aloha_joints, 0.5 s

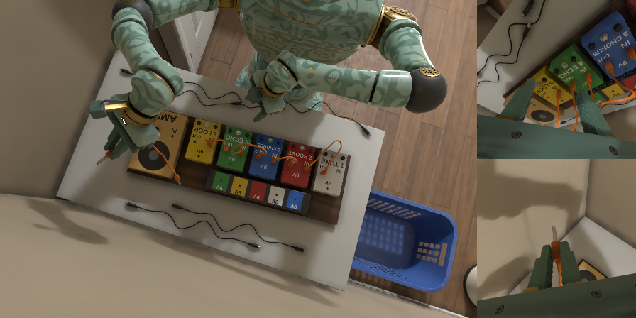R joints 135 32 -81 73 109 -134 -65, 664 -315 1222, 59 -45 -67, -61 -79 -1, 12. L joints 143 12 -101 113 129 -70 64, 415 -65 1002, 20 -28 -94, 81 58 0, 58. Torso joints 195. Base. Camera 729 -17 1944, -17 -5 -98, -29 96 0
[2.502, 0.202, -1.768, 1.974, 2.250, -1.217, 1.111, 0.52, 2.350, 0.566, -1.421, 1.274, 1.899, -2.344, -1.141, 0.11, 0.195, 0.000, 0.000, 0.000]

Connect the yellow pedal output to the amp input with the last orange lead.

[2.501, 0.203, -1.768, 1.974, 2.249, -1.217, 1.110, 0.52, 2.349, 0.567, -1.420, 1.274, 1.898, -2.343, -1.143, 0.00, 0.195, -0.006, 0.026, -0.096]
